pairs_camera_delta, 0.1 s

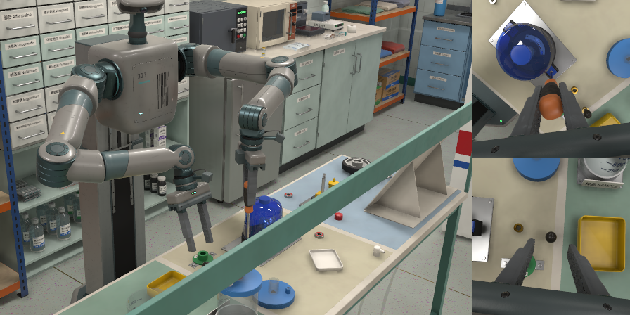R -104 248 1791, 22 96 15, -68 26 -69, 58. L 39 124 1870, -3 92 38, 29 37 -88, 29. Base. Camera 1020, 3 -92 -38

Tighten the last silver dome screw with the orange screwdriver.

R: position x=+1 y=+1 z=+0 rotation rx=+0.1 ry=+0.0 rz=+0.0 | L: position x=+0 y=+5 z=+2 rotation rx=-1.1 ry=+35.4 rz=+15.2 grip=-10 | base forward=+0 left=+0 turn_left=+0.0
